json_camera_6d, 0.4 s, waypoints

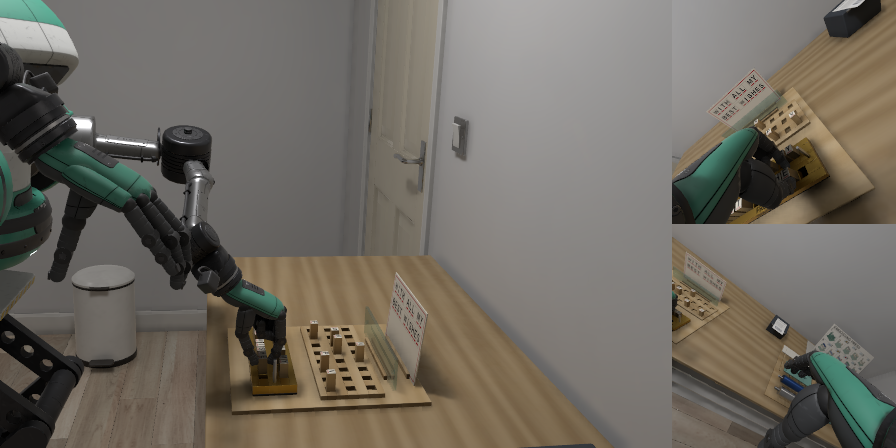R -216 46 719, -4 97 26, 99 1 11, 96, tips 15 -12 123, 21 106 124, 4 106 125, -13 107 122, -28 104 102. L -120 220 1193, -1 96 27, -98 4 -19, 4, tips 15 -33 124, 16 -59 125, 7 -45 63, -10 -43 56, -22 -42 51. Base. Camera 579, 4 -97 -26
{"right": {"position": [-0.216, 0.046, 0.719], "rotation": [-0.107, -0.261, 0.959, 0.993, 0.014, 0.115], "gripper": 0.096, "thumb": [0.015, -0.012, 0.123], "index": [0.021, 0.106, 0.124], "middle": [0.004, 0.106, 0.125], "ring": [-0.013, 0.107, 0.122], "little": [-0.028, 0.104, 0.102]}, "left": {"position": [-0.120, 0.220, 1.193], "rotation": [0.191, 0.270, -0.943, -0.981, 0.042, -0.187], "gripper": 0.004, "thumb": [0.015, -0.033, 0.124], "index": [0.016, -0.059, 0.125], "middle": [0.007, -0.045, 0.063], "ring": [-0.010, -0.043, 0.056], "little": [-0.022, -0.042, 0.051]}, "base": [0.000, 0.000, 0.000]}

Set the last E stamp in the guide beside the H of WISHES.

{"right": {"position": [-0.216, 0.047, 0.719], "rotation": [-0.107, -0.261, 0.959, 0.993, 0.014, 0.114], "gripper": 0.096, "thumb": [0.015, -0.012, 0.123], "index": [0.021, 0.106, 0.124], "middle": [0.004, 0.106, 0.125], "ring": [-0.013, 0.107, 0.122], "little": [-0.028, 0.104, 0.102]}, "left": {"position": [-0.120, 0.221, 1.193], "rotation": [0.192, 0.270, -0.944, -0.981, 0.041, -0.187], "gripper": 0.008, "thumb": [0.015, -0.031, 0.124], "index": [0.016, -0.061, 0.125], "middle": [0.007, -0.045, 0.063], "ring": [-0.011, -0.043, 0.056], "little": [-0.021, -0.041, 0.051]}, "base": [0.000, 0.000, 0.000]}
